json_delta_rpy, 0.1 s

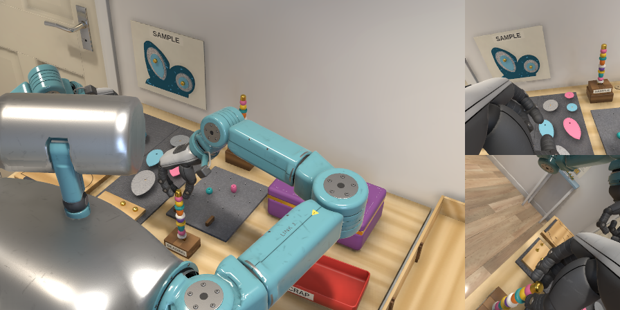R 428 58 175, 0 0 -100, -8 100 0, 17, tips 15 31 124, 24 63 125, 6 63 125. L 512 281 220, 18 -47 -87, -94 -35 0, 10, tips 18 -29 106, 18 -65 108, 6 -44 74. Base. Camera -341 -551 1026, 68 41 -61, 52 -85 0

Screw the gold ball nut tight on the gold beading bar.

{"right": {"position": {"x": 0.5, "y": 0.1, "z": 0.2}, "rotation": {"roll": 0.0, "pitch": 0.1, "yaw": 11.4}}}
